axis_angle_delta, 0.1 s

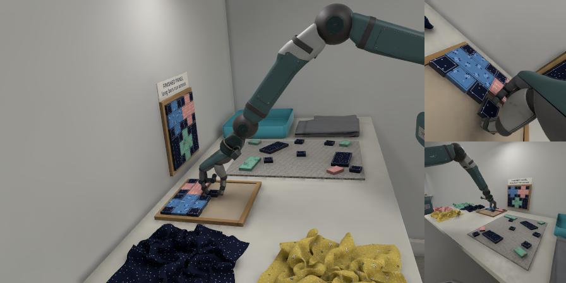R 701 -200 25, 1 4 -100, 93 -37 0, 18, tips 15 24 125, 15 71 126, 6 44 72. Base. Camera 685 837 518, 0 -95 -30, -99 3 -10

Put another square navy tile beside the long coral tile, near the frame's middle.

position: 0.1 0.2 -0.1; rotation: -0.67 0.22 -0.72 0.1; gripper: 1.6; thumb: 0.0 0.2 0.0; index: 0.0 -0.2 0.0; middle: 0.0 0.0 0.0
base: 0.0 0.0 0.0
